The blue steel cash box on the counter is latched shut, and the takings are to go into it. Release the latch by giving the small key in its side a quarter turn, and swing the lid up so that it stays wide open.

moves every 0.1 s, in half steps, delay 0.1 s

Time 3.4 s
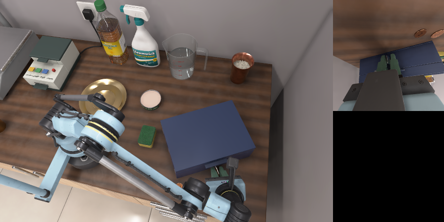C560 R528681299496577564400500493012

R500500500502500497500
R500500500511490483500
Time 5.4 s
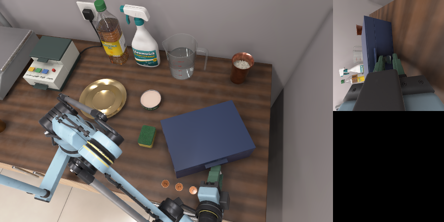C560 R528680299528544585523583450026

R498500499
R496494489
R493490477
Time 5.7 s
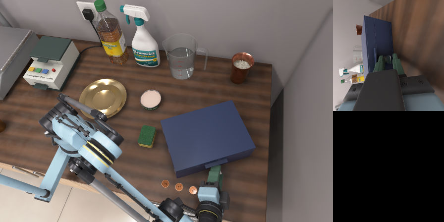C560 R528680299528544585523583449026

R491486473
R491486475502502501520
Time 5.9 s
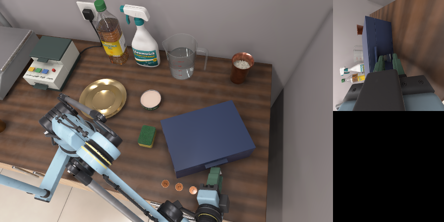C560 R527679296528544585523583449026

R493478487505506504500
R492470497509508505500
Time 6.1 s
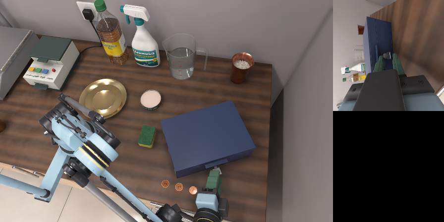C560 R526677294528544585522584450026

R488458506512510507500
R487452510514510508500
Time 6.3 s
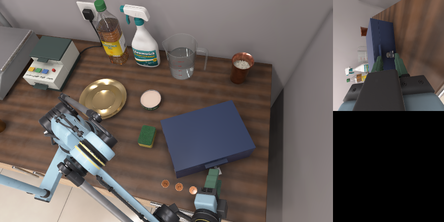C560 R525674294530541586519586452042

R487456510511510509500
R490468510508508506500
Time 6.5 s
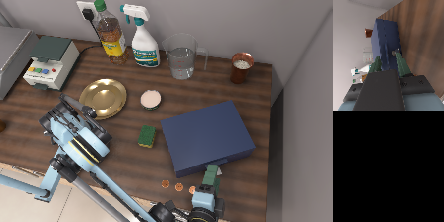C560 R524669295532538587515588455046

R494482508
hold
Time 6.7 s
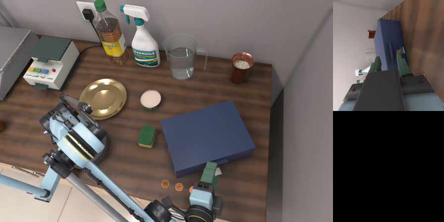C560 R523666296534537587512590457046

R500498500
hold
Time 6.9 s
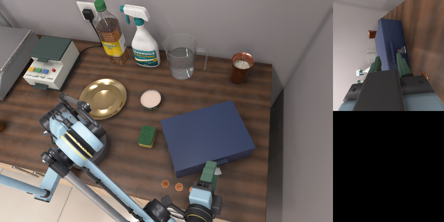C560 R523666296534537587512590457046

hold
R507508518
R512516534
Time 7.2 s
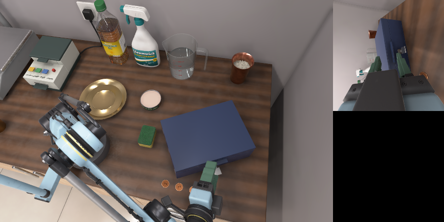C560 R523666296534537587512590457046

R514516538
R511512529
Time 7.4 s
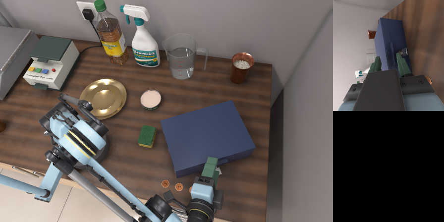C560 R524668300534537587512590457046

R508508519
R504502511
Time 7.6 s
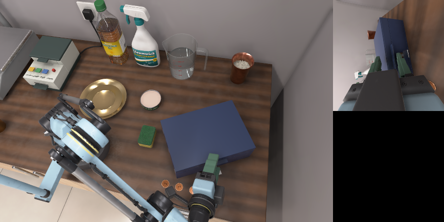C560 R525669303534537587512590457046

R502484504
R502464501
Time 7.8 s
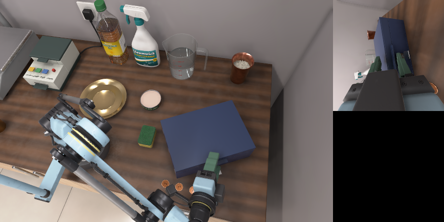C560 R526669304534537587512590457046

R500446503
R500432507
